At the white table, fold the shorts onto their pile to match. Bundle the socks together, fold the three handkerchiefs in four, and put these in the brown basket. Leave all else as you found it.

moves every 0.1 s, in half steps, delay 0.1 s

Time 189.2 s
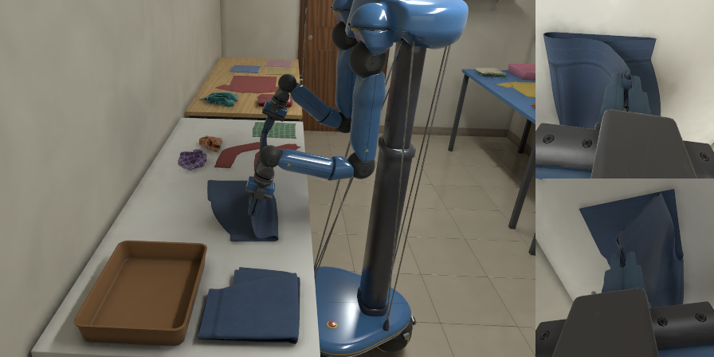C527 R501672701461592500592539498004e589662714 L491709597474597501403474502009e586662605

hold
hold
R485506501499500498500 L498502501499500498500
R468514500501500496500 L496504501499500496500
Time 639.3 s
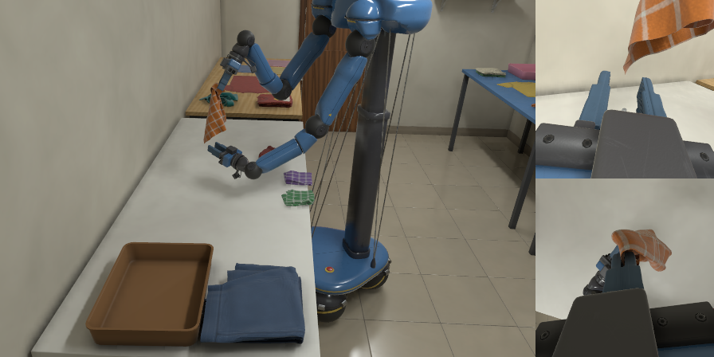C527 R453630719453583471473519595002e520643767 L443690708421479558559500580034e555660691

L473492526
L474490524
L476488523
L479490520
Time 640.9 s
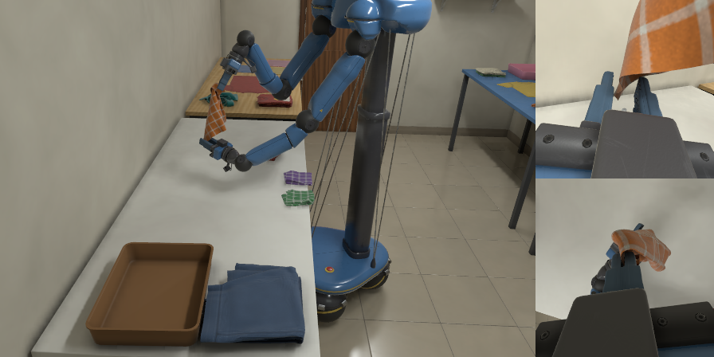C527 R453630719453583470473519595002e520643767 L433687717421479558559500580027e546655693

L500498500
L500498500500500500491
L500498500
hold
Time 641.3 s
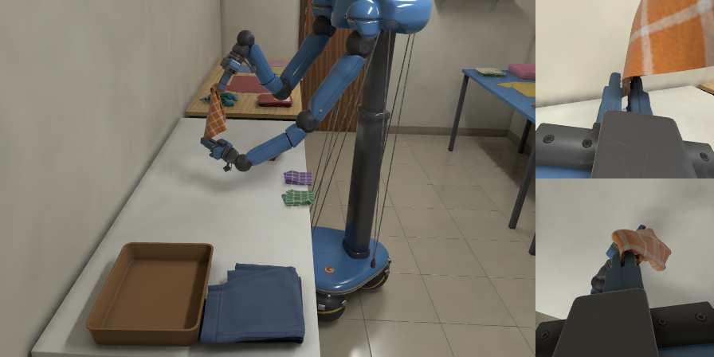C527 R453630719453583470473519595002e520643767 L433686717421479558559500580009e546655693

hold
L500498500501500502495
hold
L498498501
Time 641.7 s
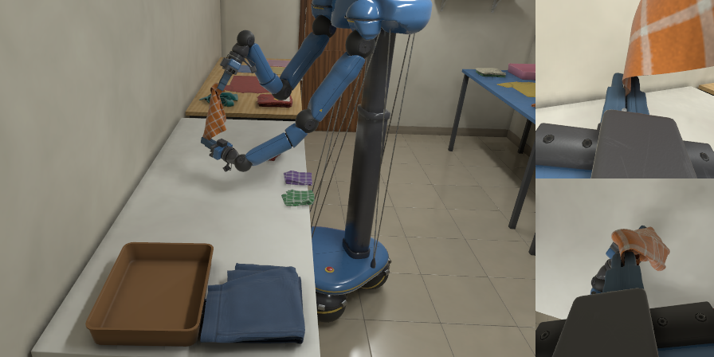C527 R453630719453583470473519595002e520643767 L433686717421479558559500580006e545655693

hold
hold
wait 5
R499500509 L505492496492500494500
R497504516 L510484492484498491500
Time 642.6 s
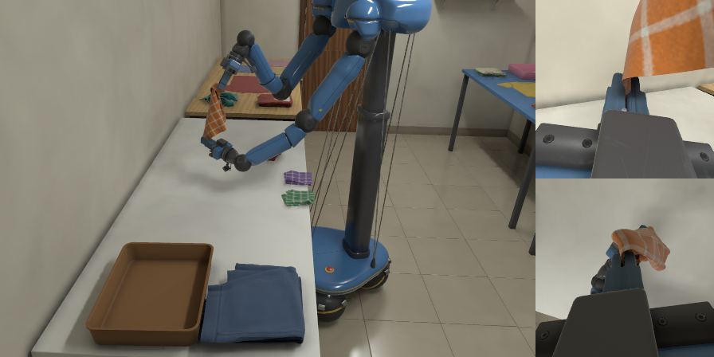C527 R453630719453583470473519595002e520643767 L433686717421479558559500580006e545654693

R498504520503500501500 L511480490482498491500
R499504522 L511480488482498491500
R497504522503502501500 L510480486482498489500
R496506520503502501500 L511480488480498490500
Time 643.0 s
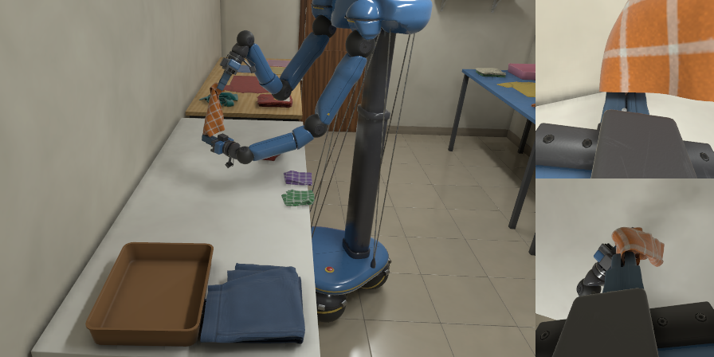C527 R452631723453583471473517595002e520644770 L435682715420492559559506581006e556660694

R495506523503500503500 L510478486480498490500
R496506525 L512478485479496488500
R498506524503502501500 L514478485476496487500
R496506527503502501500 L514476487476498487500
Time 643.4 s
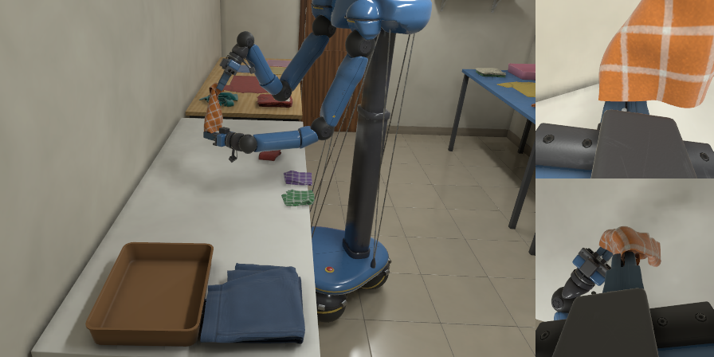C527 R451633728451583473474515595002e521646772 L437678711418508557558514580006e563663695

R495506527503502501500 L514474487476498487500
R495508527503500503500 L513476487474498486500
R497510528505500502500 L513476489472500486500
R495510529 L512476492471502489500
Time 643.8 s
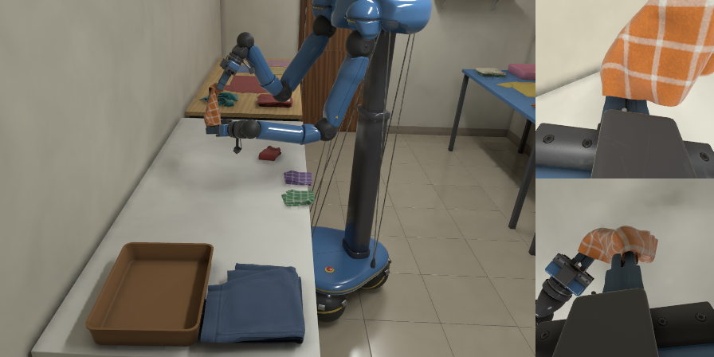C527 R450634734450583475474513596002e521648775 L440672708419527552558523578006e565664695

R495510529503502501500 L513476494470502491500
R495512529503502503500 L511474496469502489500
R495512529505500502500 L512474498469504489500
R495512529504496501500 L513474500467504490500
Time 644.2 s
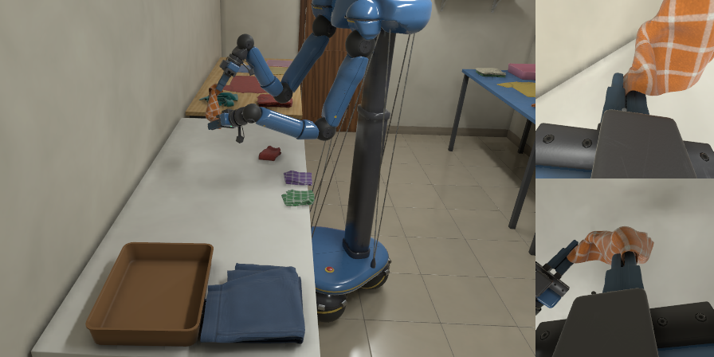C527 R449637740449583478475510596002e523650779 L443667707423545545562535570006e564664695

R497514528504496501500 L513474500467504490500
R497516528504496501500 L512474498469502489500
R496516527506496500500 L512474498471502489500
R496516527506496500500 L511474496471502489500
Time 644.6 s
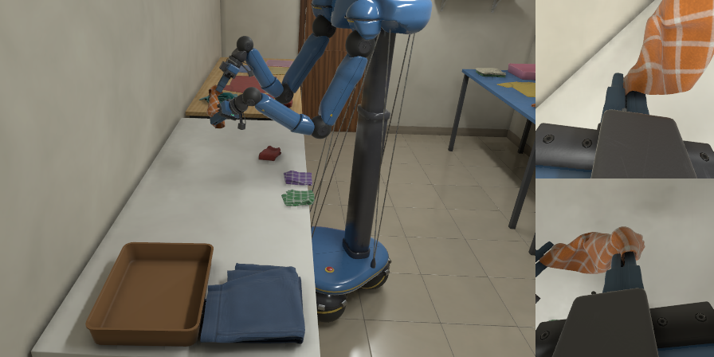C527 R448640746449583480472507596002e524652782 L446661706428561534566546559006e559662696

R498516526504496501500 L511472496471504491500
R498516524504494501500 L511474496471504491500
R497514522504496501500 L510476499471504491500
R497514522504496501500 L510478499474502492500
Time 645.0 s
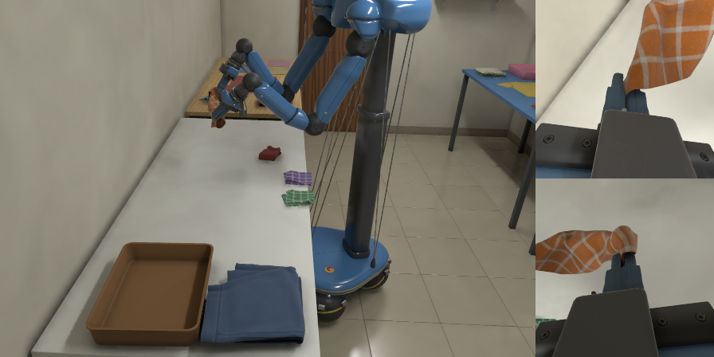C527 R447644752449584481469503595002e525654786 L448656705434572520571553546006e553659698

R499514522504496501500 L510478499476502491500
R498514520504496501500 L509478497476502491500
R498512520504498501500 L509478497477502493500
R498512520504498501500 L509478497478502493500
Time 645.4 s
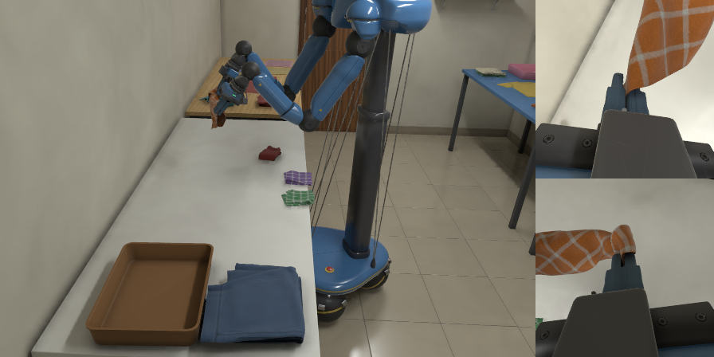C527 R447647757449584482466499594002e527656788 L451651705439579507576556534006e547656701

R498512518503496501500 L508480497478502493500
R498512518503496501500 L508482497479502494500
R500510517504498501500 L508482497481502494500
R499510515504498501500 L508482497483502493500
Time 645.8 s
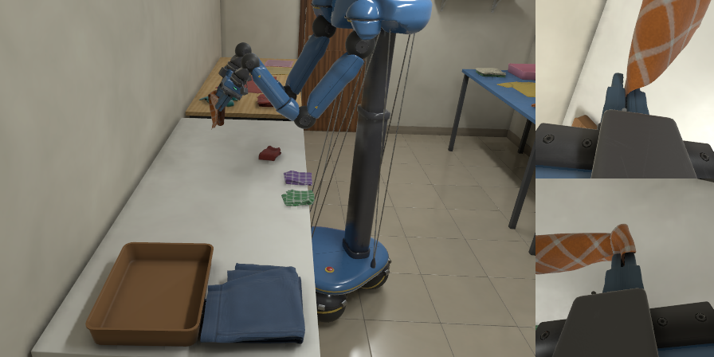C527 R446650761449585483464497593002e528657791 L452646704443582494579557524006e543654704

L506488498488502496500
hold
hold
hold
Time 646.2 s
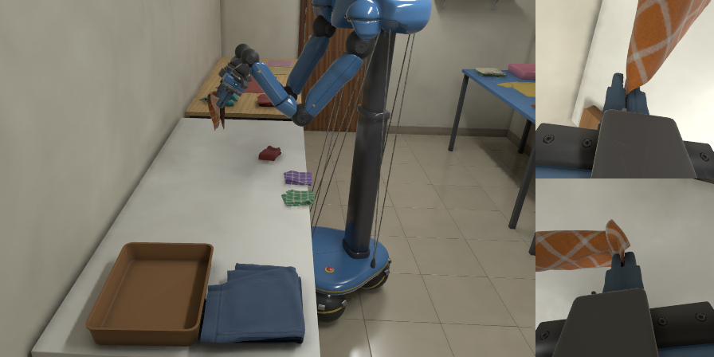C527 R446651763449585484463495593002e529658792 L453644704445583488581556518006e541652706

hold
hold
hold
hold
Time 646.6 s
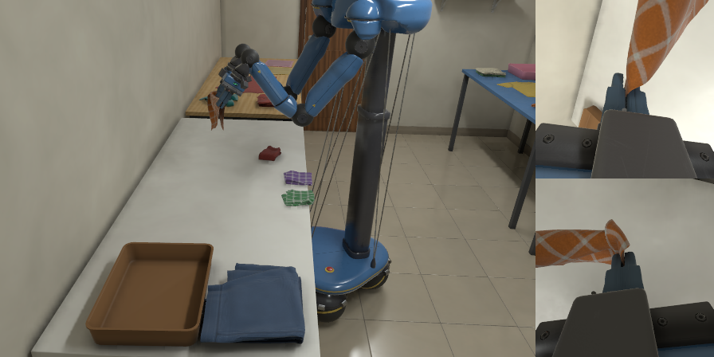C527 R446651763449585484463495593002e529658792 L453644704445583488581556518006e541652706

hold
hold
hold
hold
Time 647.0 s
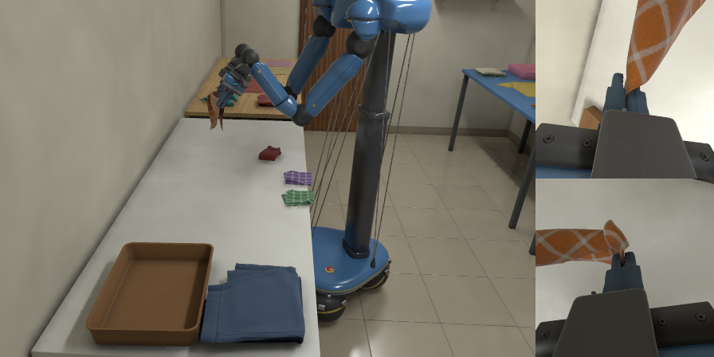C527 R446651763449585484463495593002e529658792 L453644704445583488581556518006e541652706

hold
hold
hold
hold
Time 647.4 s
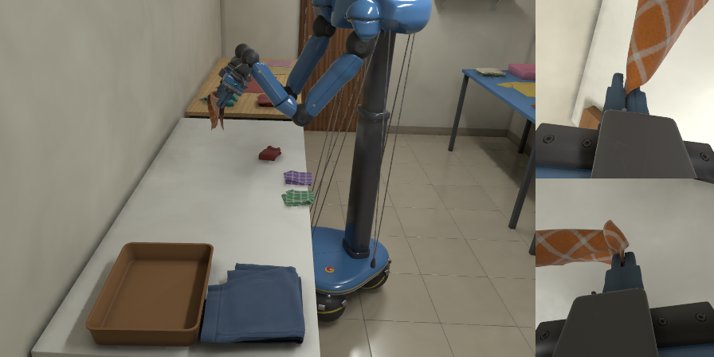C527 R446651763449585484463495593002e529658792 L453644704445583488581556518006e541652706

hold
hold
hold
R501500502500500500523
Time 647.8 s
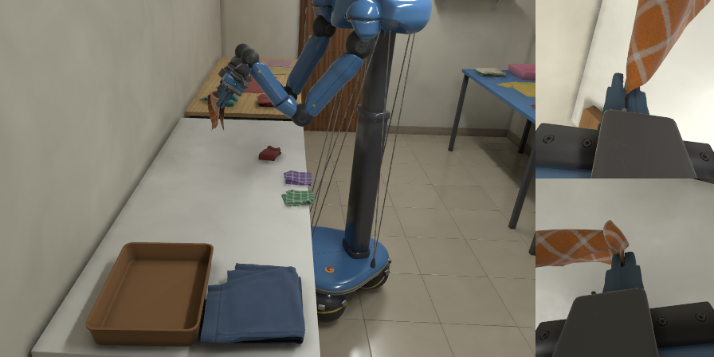C527 R446651763449585484463495593002e529658792 L453644704445583488581556518006e541652706

hold
R500498500
hold
hold
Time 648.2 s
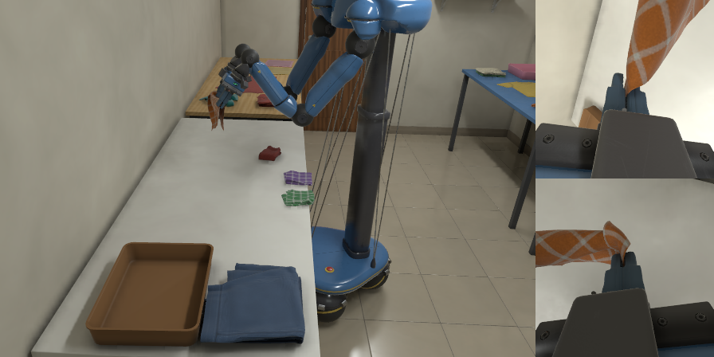C527 R446651763449585484463495593010e529658792 L453644704445583488581556518006e541652706

hold
R501498502500500500515
R501496504
R506488511
